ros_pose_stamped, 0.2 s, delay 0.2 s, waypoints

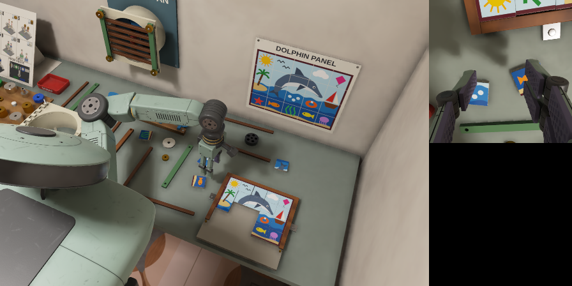R 599 -145 70, 5 0 -100, -99 14 -5, 54. Base. Camera -91 -403 1040, 61 23 -76, 39 -92 4
pose: {position: {x: 0.5986, y: -0.1455, z: 0.0702}, orientation: {x: -0.654, y: 0.756, z: -0.017, w: 0.017}}
gripper: {position: 0.0543}
base: {forward: 0.0000, left: 0.0000, turn_left: 0.000}

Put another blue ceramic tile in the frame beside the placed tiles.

pose: {position: {x: 0.6487, y: -0.0971, z: 0.0552}, orientation: {x: -0.623, y: 0.782, z: -0.002, w: -0.001}}
base: {forward: 0.0003, left: -0.0001, turn_left: 0.000}
